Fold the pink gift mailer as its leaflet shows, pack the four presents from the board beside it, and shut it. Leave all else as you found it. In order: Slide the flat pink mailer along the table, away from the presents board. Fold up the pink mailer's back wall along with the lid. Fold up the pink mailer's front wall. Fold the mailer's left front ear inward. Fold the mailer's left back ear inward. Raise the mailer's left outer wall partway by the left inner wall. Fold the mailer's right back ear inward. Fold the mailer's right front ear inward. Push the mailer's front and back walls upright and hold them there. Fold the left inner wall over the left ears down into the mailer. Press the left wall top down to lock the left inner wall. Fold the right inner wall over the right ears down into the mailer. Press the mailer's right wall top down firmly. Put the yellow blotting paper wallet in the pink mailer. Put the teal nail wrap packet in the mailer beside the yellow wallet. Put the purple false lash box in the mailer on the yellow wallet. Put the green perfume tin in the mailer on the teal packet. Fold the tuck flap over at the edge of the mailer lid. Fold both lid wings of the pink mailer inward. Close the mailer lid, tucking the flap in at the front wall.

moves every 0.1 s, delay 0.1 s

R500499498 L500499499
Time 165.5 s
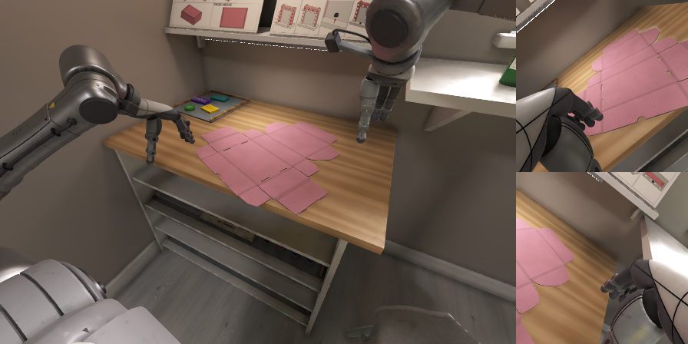C539 R557555359500600500554500584104t509490633i525612635m507613635r489613631e605511275 L444580374500600500446500416104t509510633i525388635m506387635r489387631e369573306 E533538

R500498499 L500497499
R500495499e499497501 L500494498e500495501
R501491498e499492501 L500490498e500491500
R501486498e500488501 L501486498e500487500
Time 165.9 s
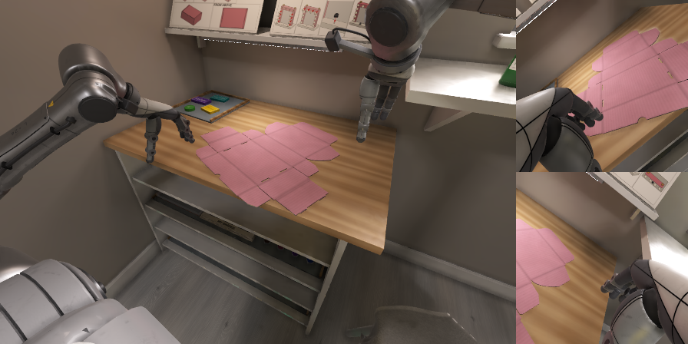C539 R557555359500600500554500584104t509490633i525612635m507613635r489613631e604511275 L444579373500600500445500416104t509510633i525388635m506387635r489387631e369573306 E533538

R500482498e499485502 L501483499e500483501
R500479499e498481502 L500479499e500480501
R500476499e498479501 L500475499e500477502
R500473498e498478501 L500472498e501476502
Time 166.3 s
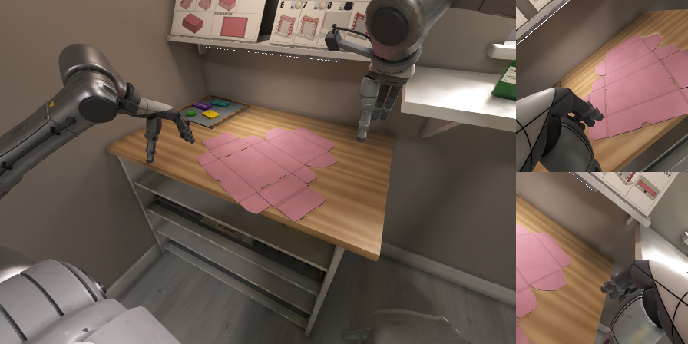C539 R557554359500600500555500584104t509490633i525612635m507613635r489613631e605512275 L444579374500600500446500416104t509510633i525388635m506387635r489387631e369574306 E533538

R500474498e498478501 L500474498e501476502
R501477499e499479501 L500477499e500478501
R501479499e499481502 L500479499e500479501
R500478499e499481502 L501478499e500478501
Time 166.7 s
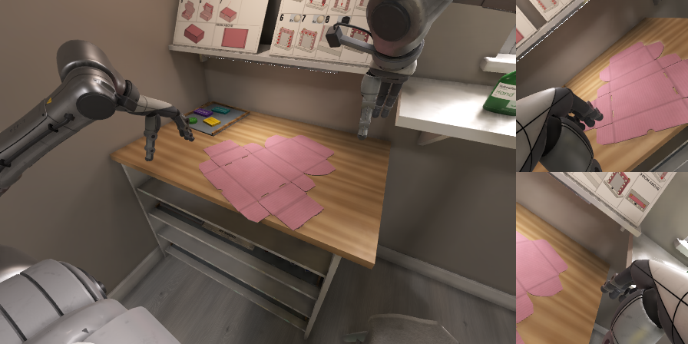C539 R558553359500600500555500584104t509490633i525612635m507613635r489613631e604511275 L444578374500600500446500416104t509510633i525388635m506387635r489387631e369573307 E533538

R500477498e499480501 L501477498e500478501
R500478498e499480501 L500478498e500479500
R500480498e499481501 L500479498e500480500
R500480498e499481502 L500480499e500480500
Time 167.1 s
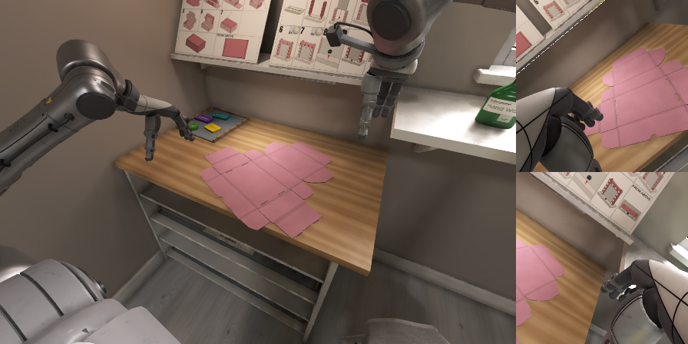C539 R557553359500600500554500584104t509490633i525612635m507613635r489613631e604511275 L444578374500600500446500416104t509510633i525388635m506387635r489387631e369573307 E533538

R500478499e499480502 L500478499e500478501
R501476499e499479501 L500476498e500477501
R500477498e499480501 L501477498e500478501
R500479498e499480501 L501478498e500479501
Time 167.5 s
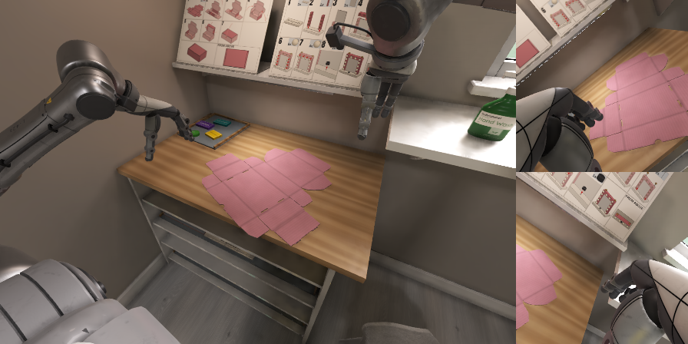C539 R557553359500600500554500584104t509490633i525612635m507613635r489613631e604511275 L444578373500600500446500416104t509510633i525388635m506387635r489387631e369573307 E533538

R500480498e499481502 L500479499e500479500
R501478498e499480502 L500478499e500478500
R501476498e499479501 L500477498e500477501
R500478498e498480501 L500477498e500479501
